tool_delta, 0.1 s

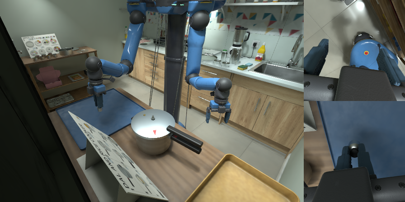R -299 461 699, -7 100 -7, -73 0 68, 17. L 366 580 691, 2 100 -7, -100 2 6, 94. Base. Camera 620, -1 54 84, 100 2 0

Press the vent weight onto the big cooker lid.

R487450487502500492484 L500500500 B500500500
